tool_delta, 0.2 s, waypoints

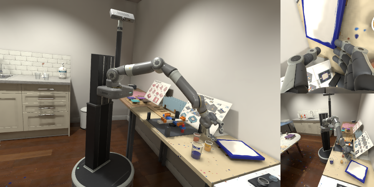R 574 440 1012, 63 78 5, -77 63 -6, 40, tips 0 -33 176, 30 31 178, 0 30 178, -30 30 178. Base. Camera 516, 2 20 98, 99 -10 0

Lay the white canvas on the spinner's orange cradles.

R500514514500501501501t500500500i500500500m500500500r500500500 B500500500
